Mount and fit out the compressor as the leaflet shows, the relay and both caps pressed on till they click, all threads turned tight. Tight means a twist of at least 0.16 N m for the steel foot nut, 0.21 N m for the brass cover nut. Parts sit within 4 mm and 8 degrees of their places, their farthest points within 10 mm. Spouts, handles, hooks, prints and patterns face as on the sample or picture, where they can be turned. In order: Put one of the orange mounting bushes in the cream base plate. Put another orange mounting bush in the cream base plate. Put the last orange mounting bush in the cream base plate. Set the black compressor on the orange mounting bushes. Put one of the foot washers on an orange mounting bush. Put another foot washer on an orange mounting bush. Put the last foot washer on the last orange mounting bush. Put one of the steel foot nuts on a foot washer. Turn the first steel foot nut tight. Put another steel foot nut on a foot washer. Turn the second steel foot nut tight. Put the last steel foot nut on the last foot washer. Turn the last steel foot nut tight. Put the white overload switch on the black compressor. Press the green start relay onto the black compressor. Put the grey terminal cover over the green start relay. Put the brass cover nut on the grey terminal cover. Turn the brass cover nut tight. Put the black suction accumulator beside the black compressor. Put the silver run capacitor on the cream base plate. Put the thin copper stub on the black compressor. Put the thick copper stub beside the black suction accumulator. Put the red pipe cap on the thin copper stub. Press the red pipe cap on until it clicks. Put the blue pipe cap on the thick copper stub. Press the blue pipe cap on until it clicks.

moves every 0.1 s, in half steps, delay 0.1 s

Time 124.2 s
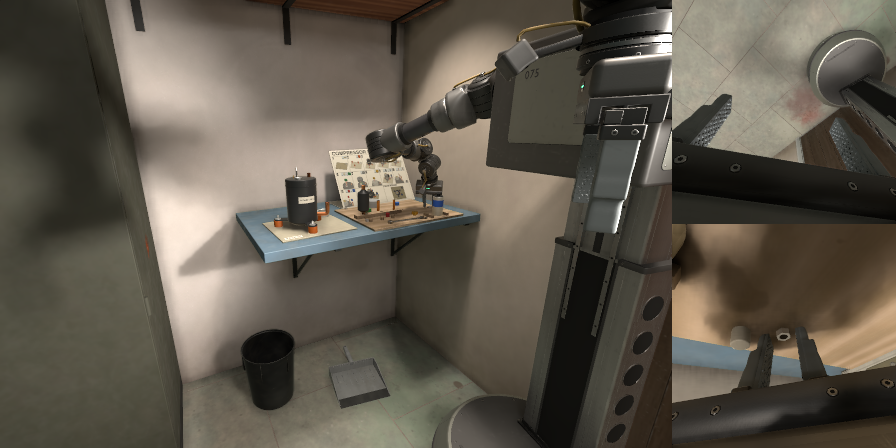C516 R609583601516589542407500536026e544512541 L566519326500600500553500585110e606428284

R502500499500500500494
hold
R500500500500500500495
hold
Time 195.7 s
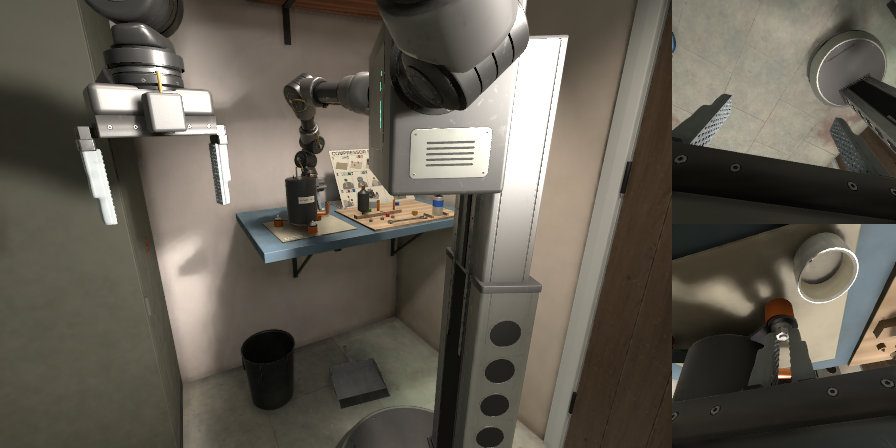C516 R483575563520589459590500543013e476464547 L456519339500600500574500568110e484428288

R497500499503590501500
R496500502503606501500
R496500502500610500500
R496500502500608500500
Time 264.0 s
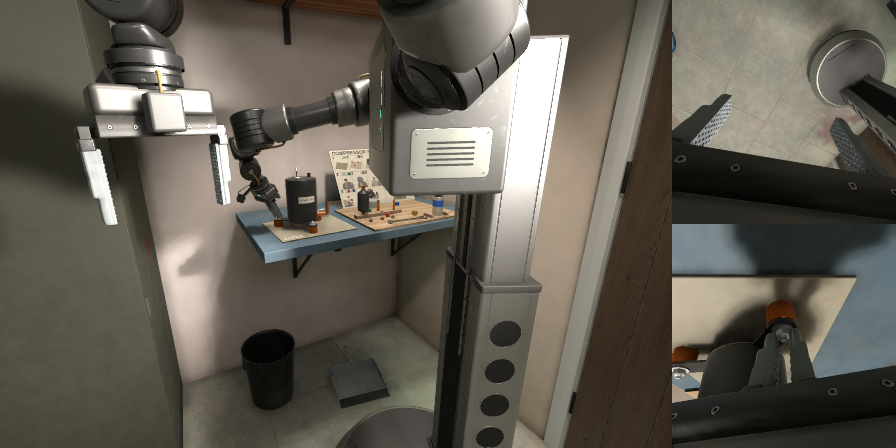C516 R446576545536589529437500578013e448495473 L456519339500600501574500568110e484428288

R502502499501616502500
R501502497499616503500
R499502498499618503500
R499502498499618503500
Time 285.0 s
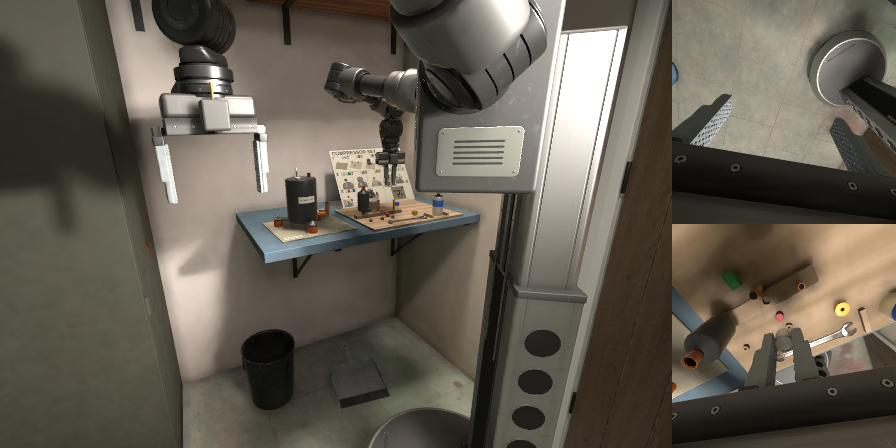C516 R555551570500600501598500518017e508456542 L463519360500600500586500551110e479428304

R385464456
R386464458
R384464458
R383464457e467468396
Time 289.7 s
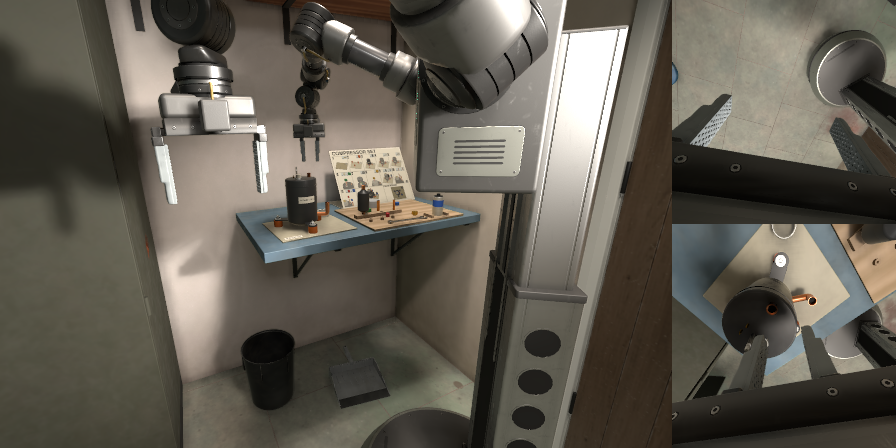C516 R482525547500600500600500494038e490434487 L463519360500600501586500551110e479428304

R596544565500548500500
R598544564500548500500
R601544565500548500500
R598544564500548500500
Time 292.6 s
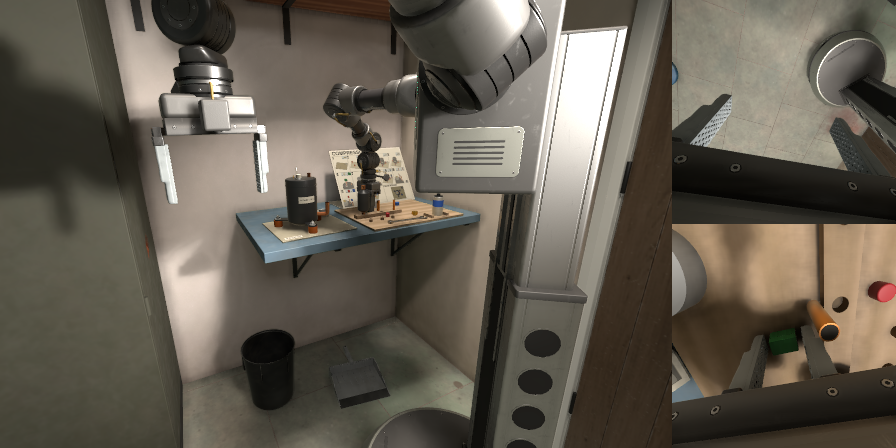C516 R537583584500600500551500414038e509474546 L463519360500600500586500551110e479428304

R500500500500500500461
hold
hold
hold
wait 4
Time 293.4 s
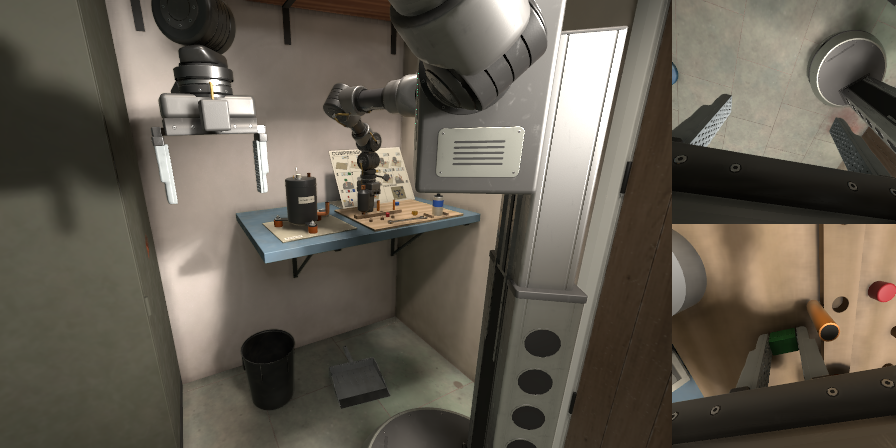C516 R537583584500600500551500414027e509474546 L463519360500600500586500551110e479428304

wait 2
R500486500
R500468500
R500438500e499446494
R495414496500498500500
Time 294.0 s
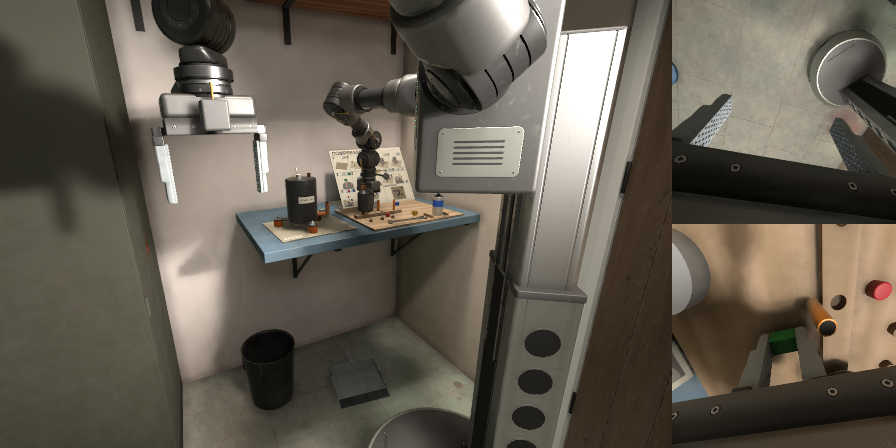C516 R537580584500600500551500414026e508472546 L463519360500600500586500551110e479428304

R481396489500490500500
R464392478498478501500
R440402466498464501500
R420416458500452500500
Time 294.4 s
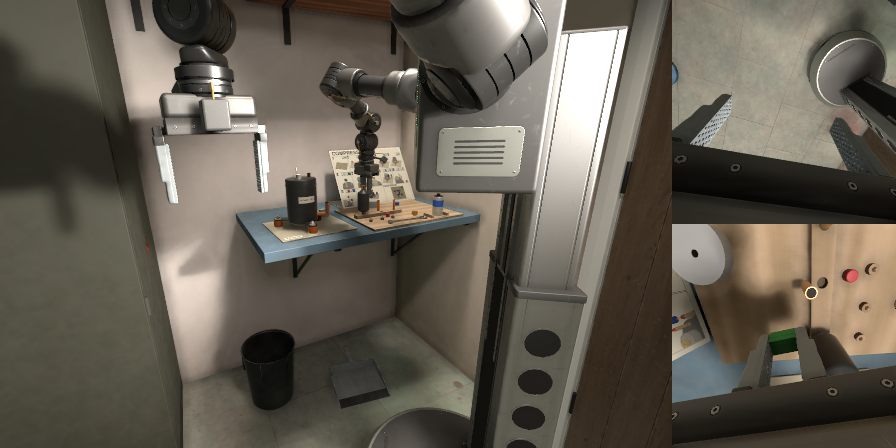C516 R534561582500600500557500418026e506456540 L463519360500600500586500551110e479428304

R405426452499444498500
R401432448499442498500
R398436447500440500500
R401436448501440502500
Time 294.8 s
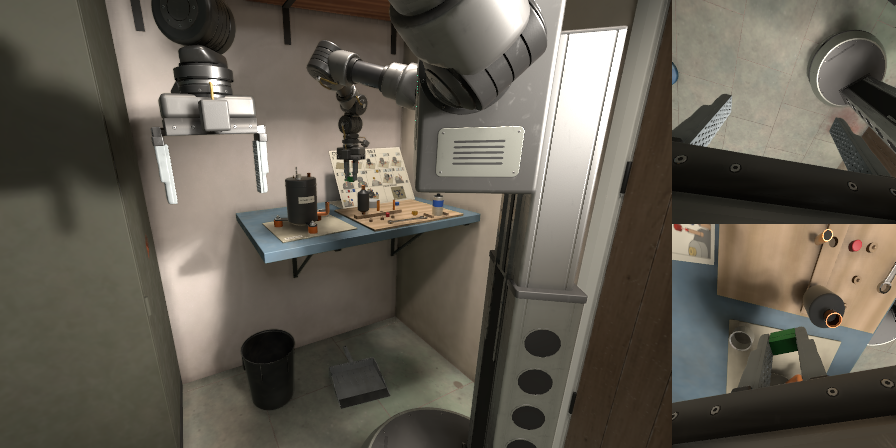C516 R516545573500600500583500444026e497445522 L463519360500600500586500551110e479428304

R401434448498440501500
R401434448500440500500
R399436448500440500500
R401436448500442500500
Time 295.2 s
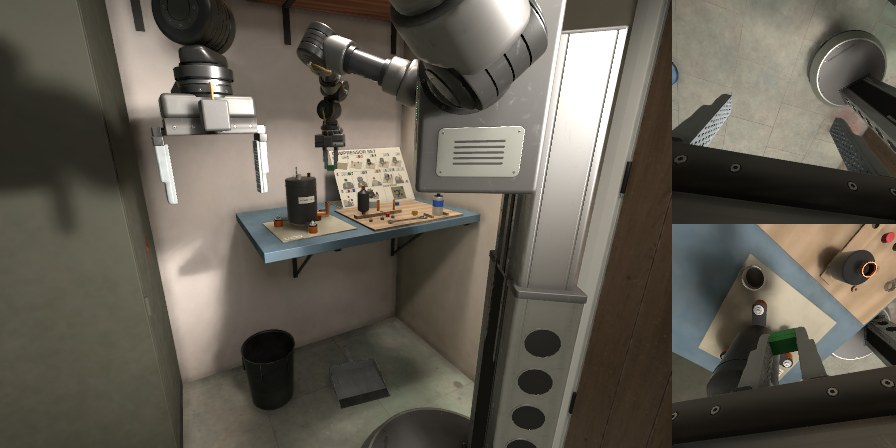C516 R496532562500600500599500484026e492438505 L463519360500600500586500551110e479428304

R405438450498444501500
R411446454498446501500e506474463
R423464459498452501500
R436488468501462502500
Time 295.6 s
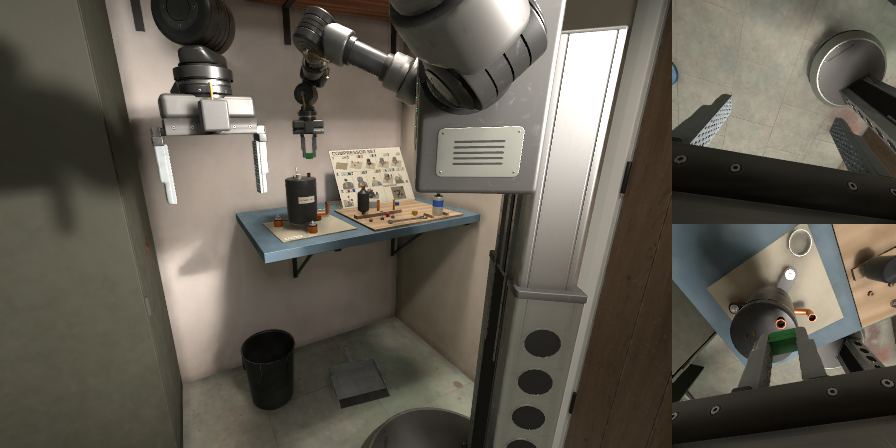C516 R478521553500600500598500519026e492433494 L463519360500600500586500551110e479428304

R454520476501472502500
R467546483498482501500
R482564491498490501500
R495566498500496500500
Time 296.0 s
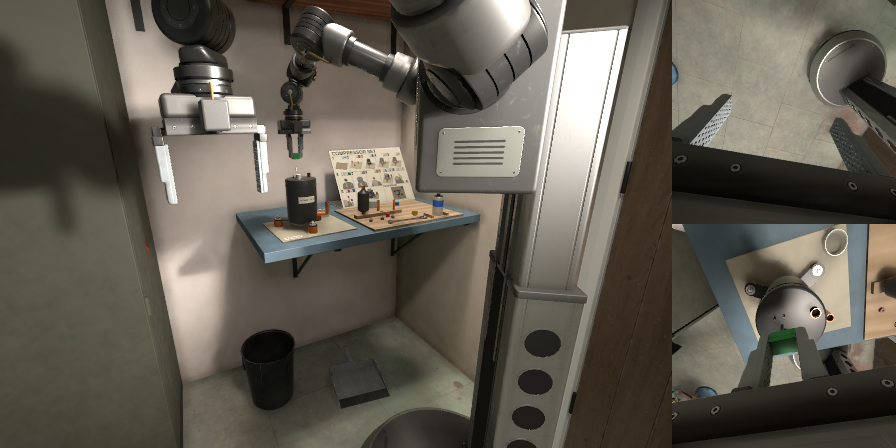C516 R466522546500600500590500544026e490436491 L463519360500600501586500551110e479428304

R500552500
R502532499
R502514499
R502504499
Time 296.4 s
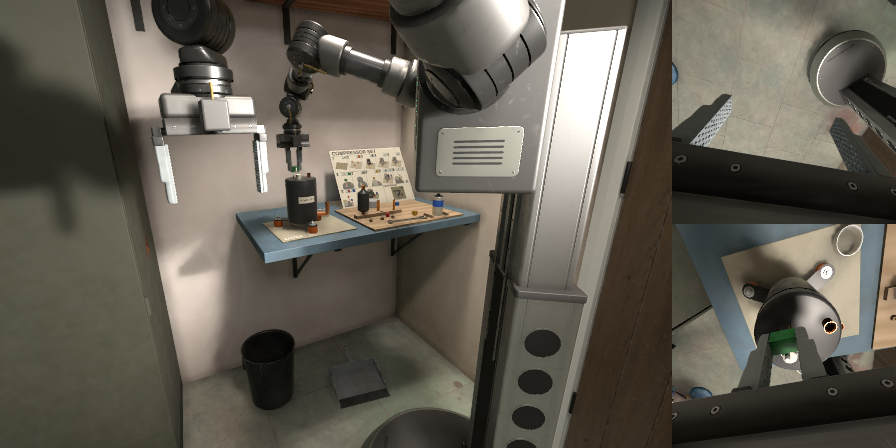C516 R465532546500600500589500546026e487443491 L463519360500600500586500551110e479428304

R500500500
hold
hold
R500504500
R500510500
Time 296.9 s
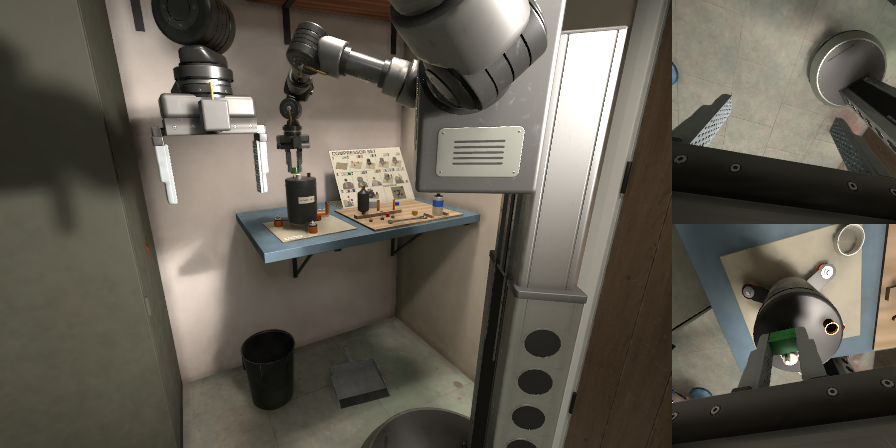C516 R465533545500600500589500546026e487443491 L463519360500600500586500551110e479428304

R500514500
R501514502
R501516502
R501516502
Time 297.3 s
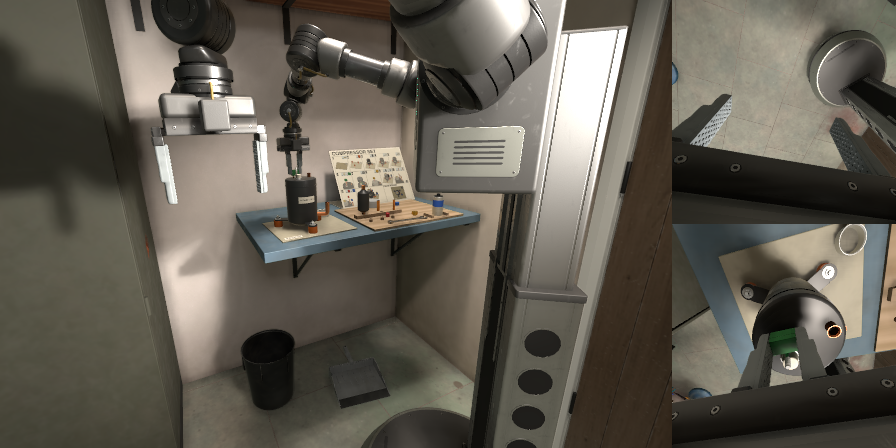C516 R465535545500600500589500546026e486445491 L463519360500600500586500551110e479428304

hold
hold
hold
R500516500
R500524500
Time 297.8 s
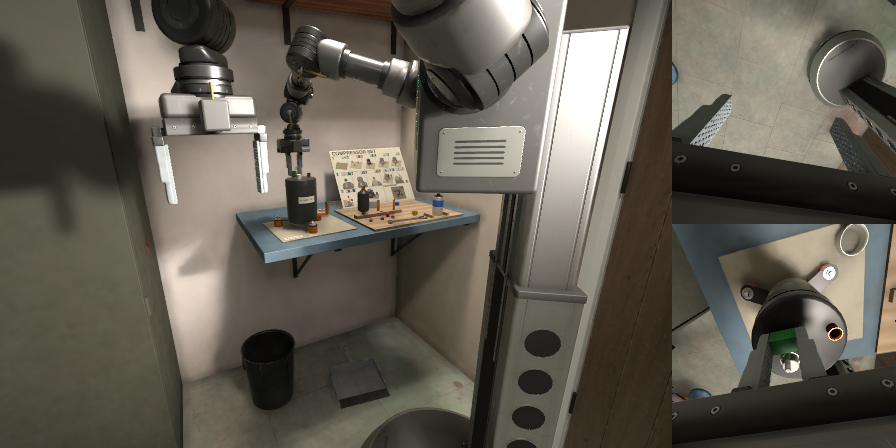C516 R465536545500600500589500546026e486446491 L463519360500600501586500551110e479428304

R500530500
R501534502
hold
hold
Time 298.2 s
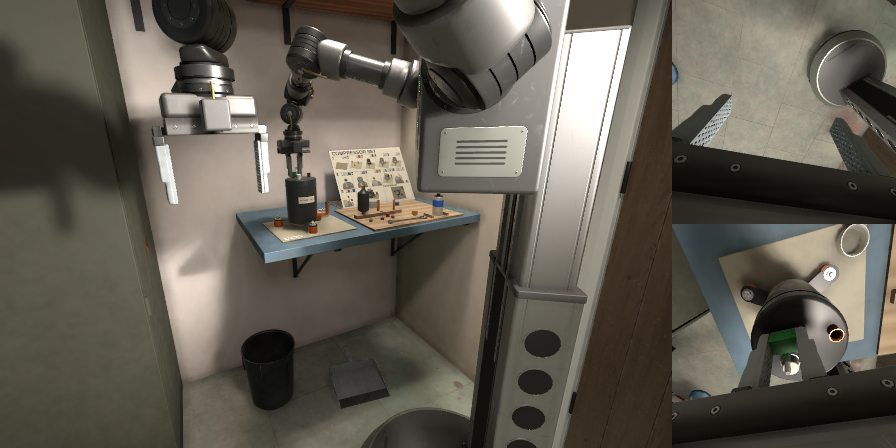C516 R465537545499600501589500546026e485447491 L463519359500600501586500551110e479428304

hold
R501518502
R501510502
R500502500
R500498500
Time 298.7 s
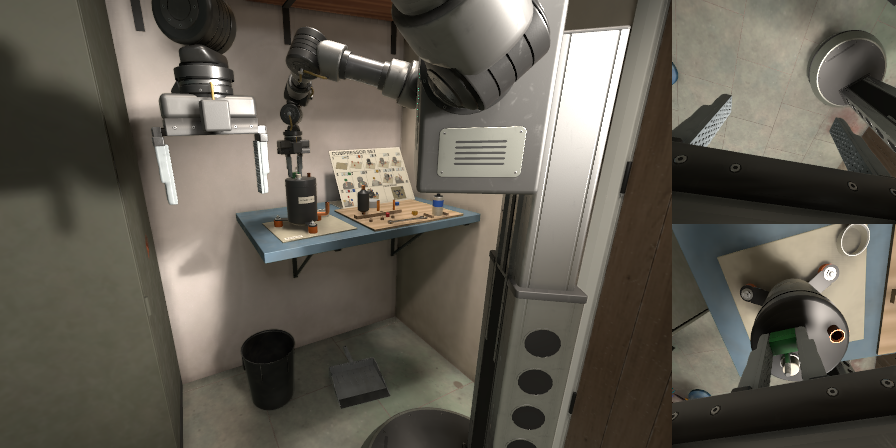C516 R465538545500600500589500546026e486447491 L463519360500600501586500551110e479428304

R501496502
hold
hold
R501496502500500500510
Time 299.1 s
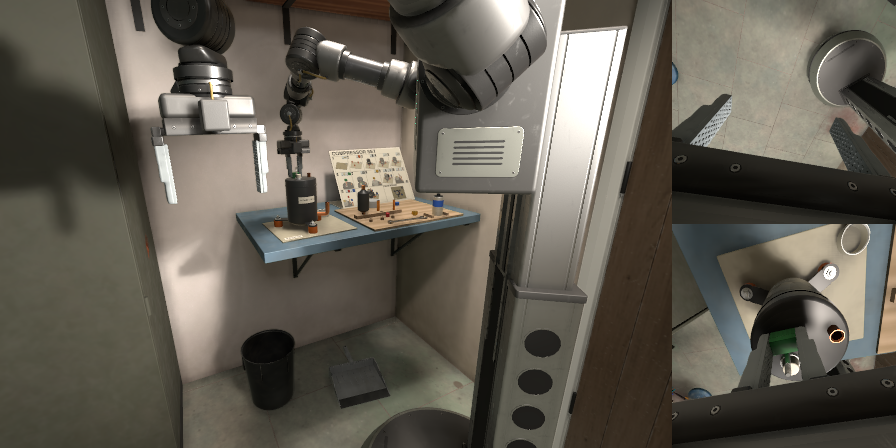C516 R465538545500600500589500546026e486446491 L462519360500600500586500551110e479428304

R501496502500500500508
hold
hold
hold
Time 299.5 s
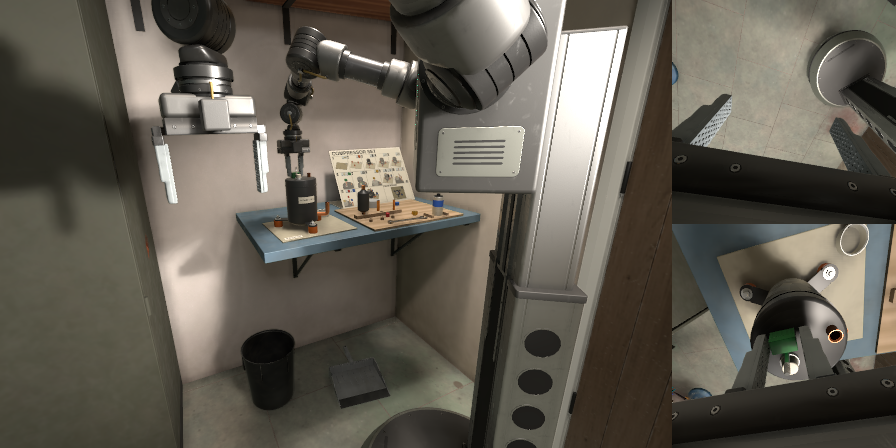C516 R465537546500600500589500546034e486446492 L463519360500600500586500551110e479428304

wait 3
R500488500
R500472500
R500446500
R504430500500496500540
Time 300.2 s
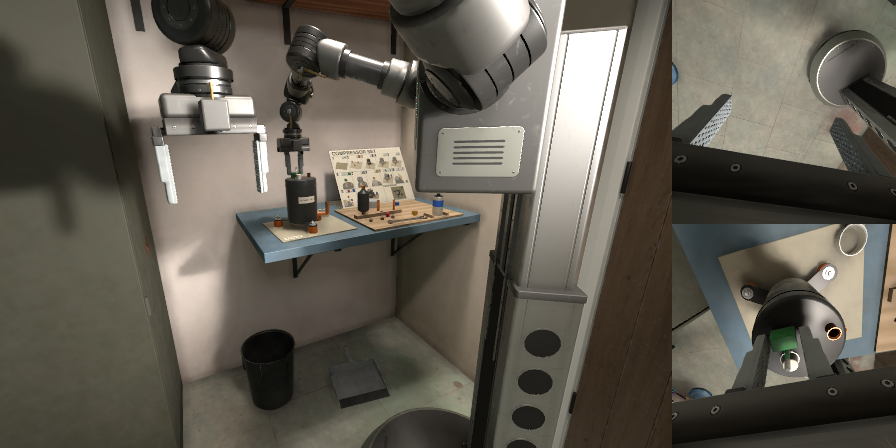C516 R465535546500600500589500546034e486444491 L463519360500600500586500551110e479428304

R511428508500488500540
R523444518500480500540e523454510
R536470531500466500539e520466521
R548496541500452500500e512486528
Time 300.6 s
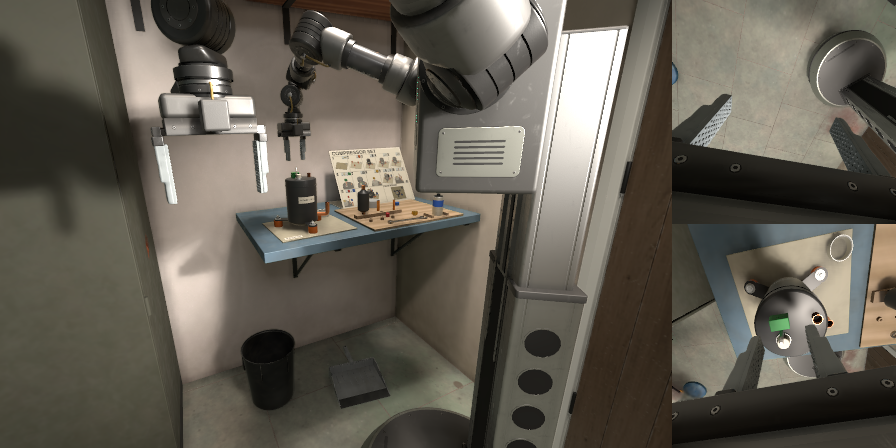C516 R467521547500600500585500552054e490436492 L463519360500600501586500551110e479428304

R564526555500436500500e497522538
R573546564500426500500e497532551
R580558569500418500500e501534563
R583560570500416500500e504540568
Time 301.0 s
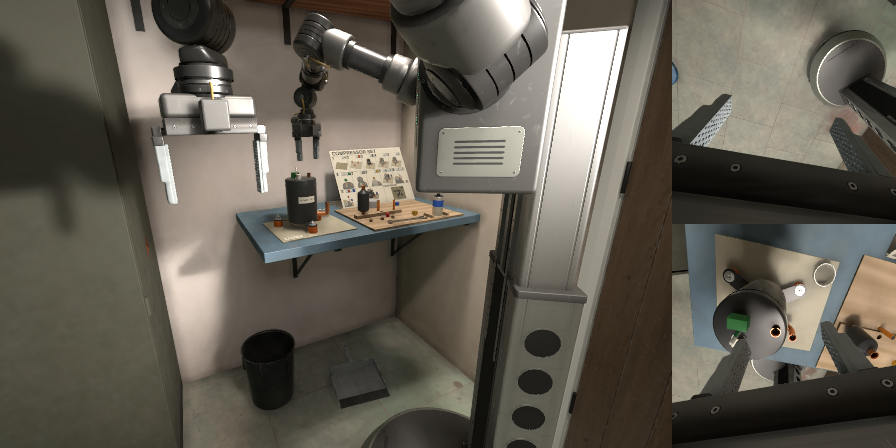C516 R479525558500600500556500583079e491437499 L463519360500600501586500551110e479428304

R586562571500414500500e504554572
R584560571502414499500e510556576
R584560571502414499500e522544581
R583560570500414500500e528546585
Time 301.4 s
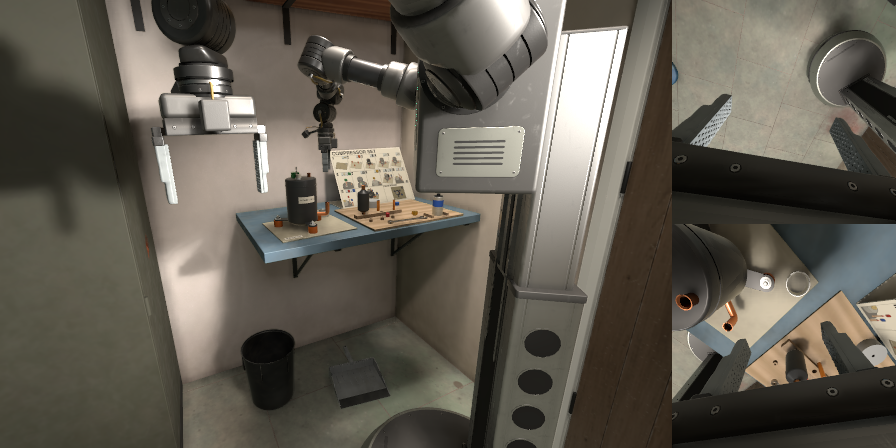C516 R496537572500600500500500600079e492447514 L463519360500600501586500551110e479428304

R583560570500414500500e529560582
R586562571500414500500e536566583
R584562571501414502500e551550586
R583560570501414502500e555548580
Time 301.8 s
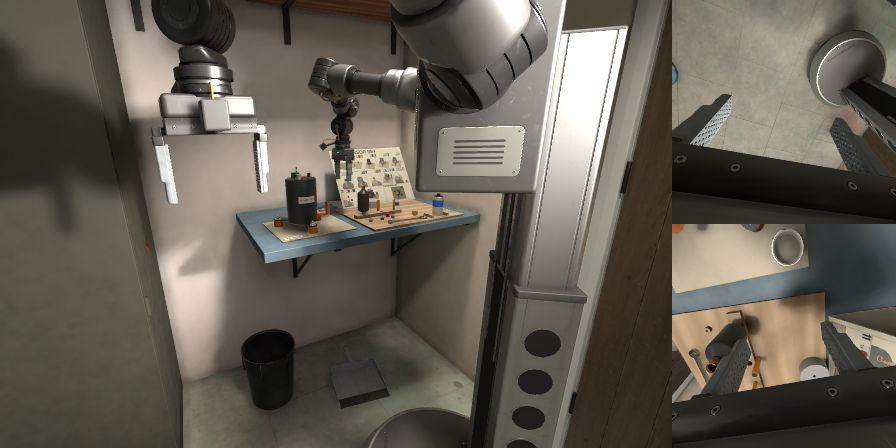C516 R513550586500600500443501582079e498458532 L463519360500600501586500551110e479428304

R583558570500414500500e560554577
R583558570502416499500e568554575
R580556567501420502500e570552570
R574554561501426502500e572556562
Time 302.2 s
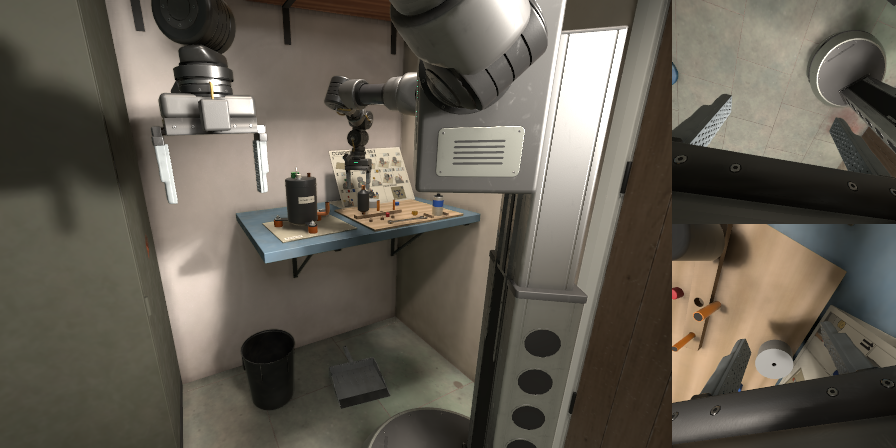C516 R530562601500600499407500536079e511468548 L463519360500600501586500551110e479428304

R561544549500438500500
R548532541502450499500
R532522526502466499500
R519514515501480502500e527512518
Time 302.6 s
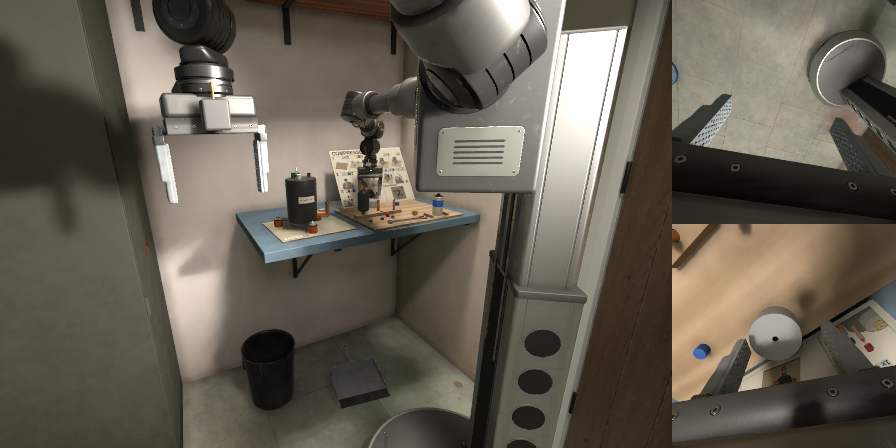C516 R543571612500600499400500492079e524479559 L463519360500600500586500551110e479428304

R508506507501490502500e514500511
Re505492502
hold
hold
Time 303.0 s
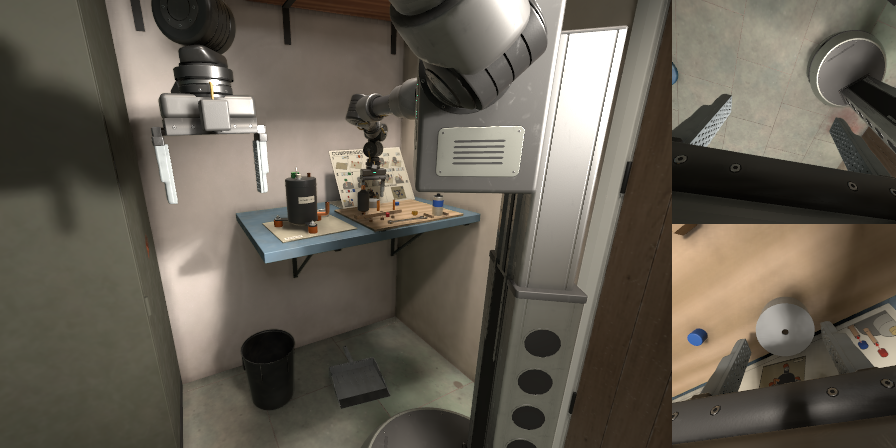C516 R546573614499600500402499482079e528480561 L463519360500600500586500551110e479428304

hold
R500506500
R499516498
R499526498
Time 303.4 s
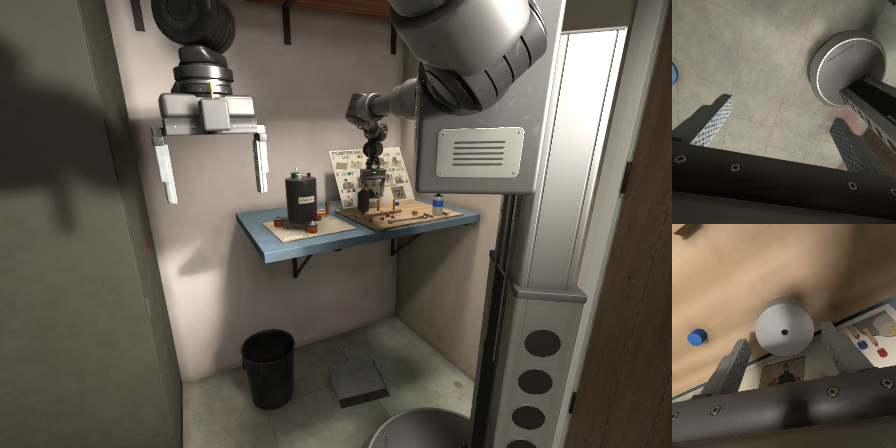C516 R545574614499600500402499482079e528480561 L463519360500600500586500551110e479428304

R499532498
R500528500
R500518500
hold
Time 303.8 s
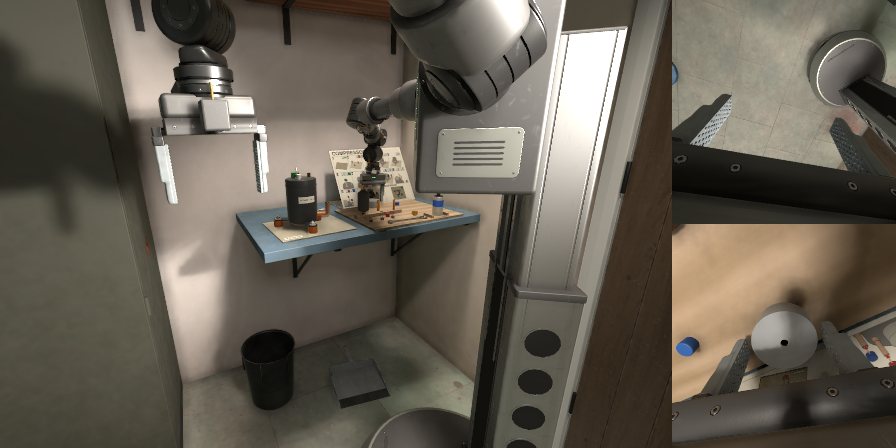C516 R545579614500600500402500482079e529484561 L463519360500600500586500551110e479428304

R502502499
hold
R500500500500500500497
hold
hold
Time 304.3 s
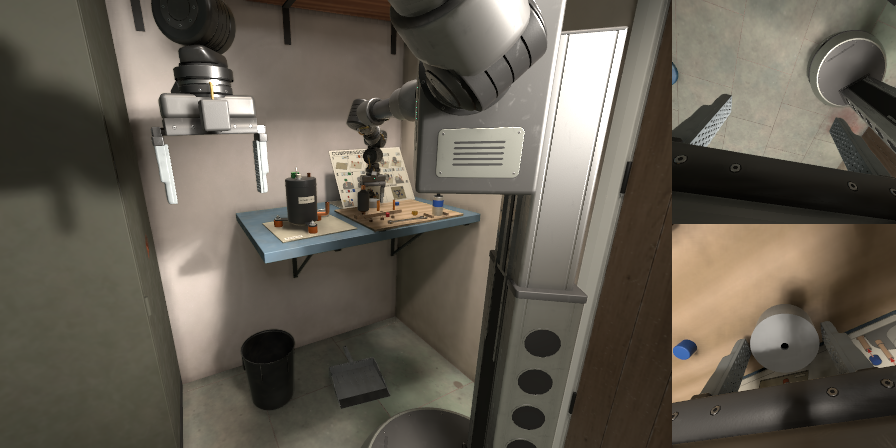C516 R545580614500600500402500482079e529485561 L463519360500600500586500551110e479428304

hold
R500498500500500500497
hold
R500500500500500500497
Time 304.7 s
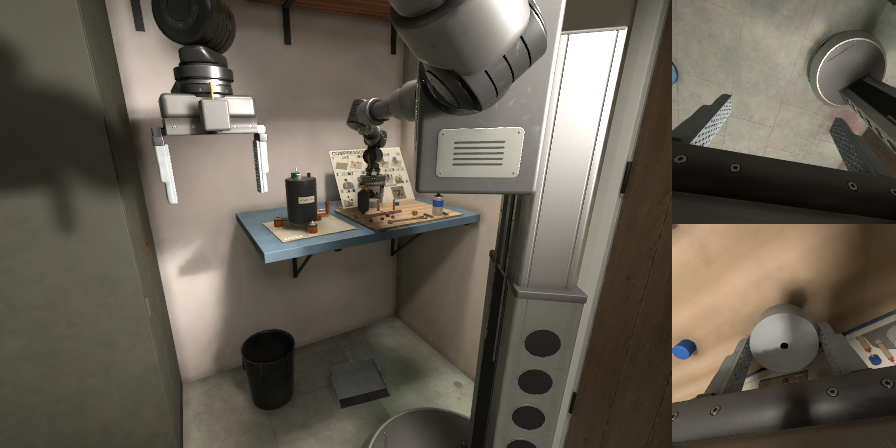C516 R545580614500600500402500482073e529485561 L463519360500600500586500551110e479428304

hold
R500500500500500500497
hold
R500500500500500500497
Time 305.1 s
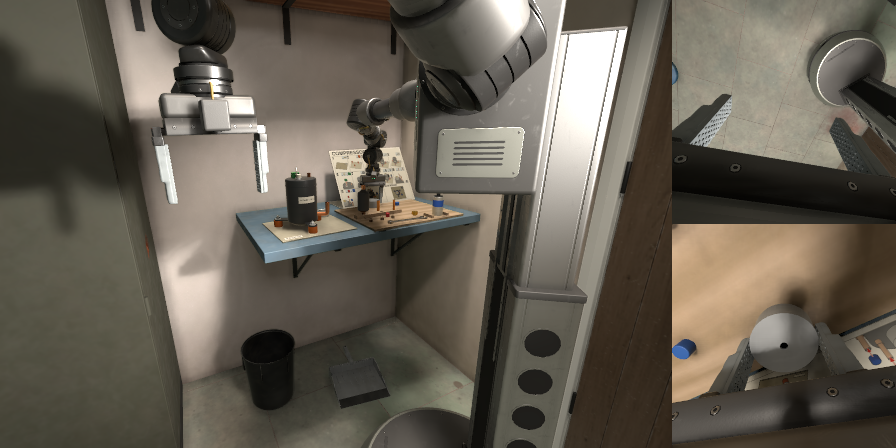C516 R545580614500600500402500482068e529485561 L463519360500600500586500551110e479428304

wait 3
R502488499500500500497
R500472500
R496444497
R492424493e482438491
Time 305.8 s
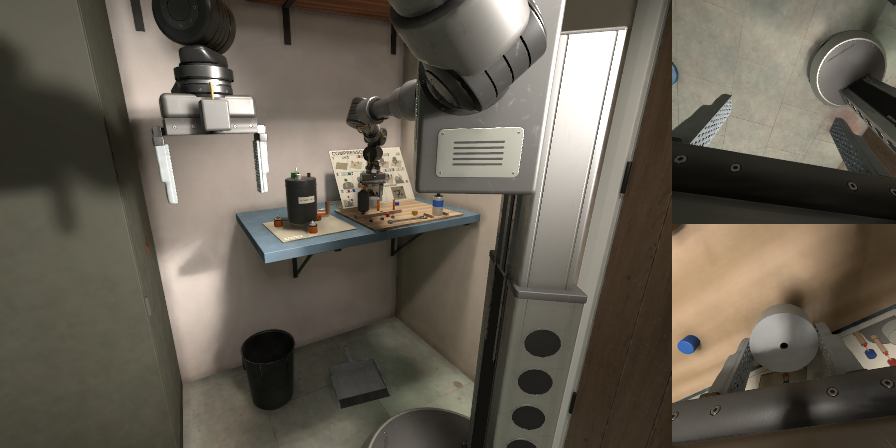C516 R545578614500600500402500482067e529483561 L463519360500600500586500551110e479428304

R481410481e468420481
R466412466e454426467
R445422450e432436447
R429436437e429436437
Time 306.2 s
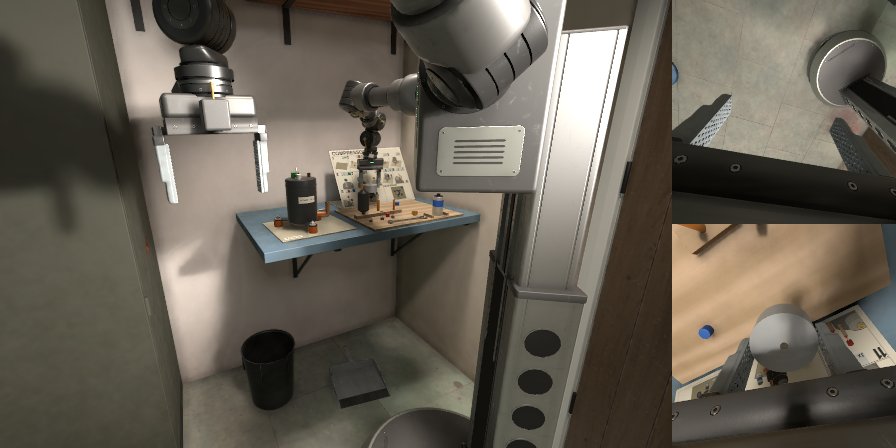C516 R540559609499600500402499482067e522469557 L463519360500600500586500551110e479428304

R418446428e428432427
R417450421e433440422
R414452421
R417452421
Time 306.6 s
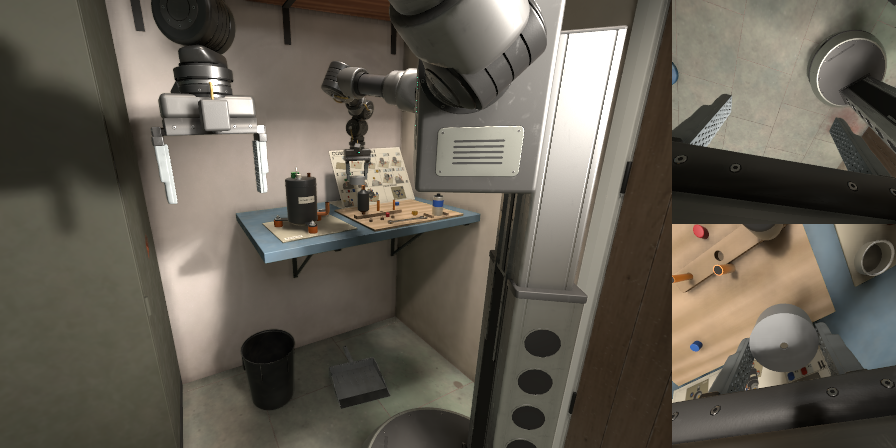C516 R526550596499600500402499482067e508457543 L463519360500600500586500551110e479428304

R416454424
R416454424
R416454424
R417454421e469460410
